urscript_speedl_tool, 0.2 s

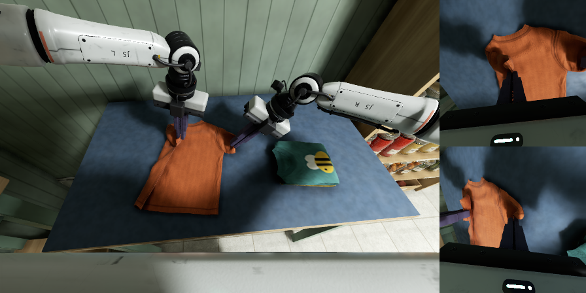R 51 449 337, -55 83 4, 82 55 -17, 2. L -124 421 350, -19 98 1, 97 18 -15, 3. Base. Head 0 54. Camera 480, 0 81 58, 100 0 0

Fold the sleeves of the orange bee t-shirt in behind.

speedl(in_tool([0.000, 0.000, 0.000, 0.00, 0.00, 0.00]), a=5) # right
rq_move(255) # right
speedl(in_tool([0.004, 0.044, 0.047, 0.16, -0.02, 0.07]), a=5) # left
rq_move(255) # left
set_base([0.000, 0.000, 0.00])
set_head([0.00, 0.00])
